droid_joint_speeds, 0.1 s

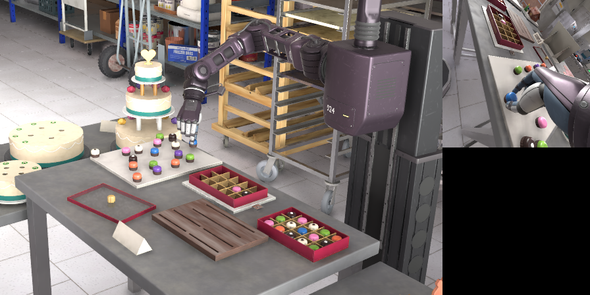R joints 73 98 -92 111 114 -43 -50, 361 -360 40, 1 0 -100, 67 74 0, 10, tips 13 23 105, 13 55 106, 6 37 60, -8 34 53, -18 33 48. Torso joints 640. Base. Camera 1372 1408 828, -49 -79 -37, -85 52 3

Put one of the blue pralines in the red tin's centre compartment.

[0.01, 0.01, 0.03, 0.00, 0.00, -0.04, 0.02, 1.00, 0.000, 0.000, 0.000, 0.000, 0.000, 0.000, 0.000, 0.000, 0.000, 0.000, 0.000, 0.000, 0.000, 0.000, 0.000, 0.000, 0.000, 0.000, 0.00]
